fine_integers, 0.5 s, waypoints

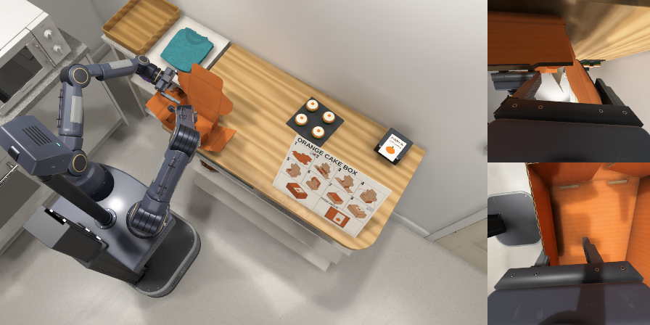R 497 -15 15, 1 14 -99, 100 -1 1, 52. L 625 82 115, 14 -91 -40, 99 10 12, 104. Base. Camera -42 -704 1671, 31 21 -93, 55 -83 0
49661,-1520,1477,-21654,-21453,-1582,5209,62499,8155,11549,14486,14873,-8165,10351,0,0,0

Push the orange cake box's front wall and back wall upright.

51458,-1689,914,-21646,-21405,-1448,5216,58325,8340,9534,14832,14581,-7882,10345,18,-34,7
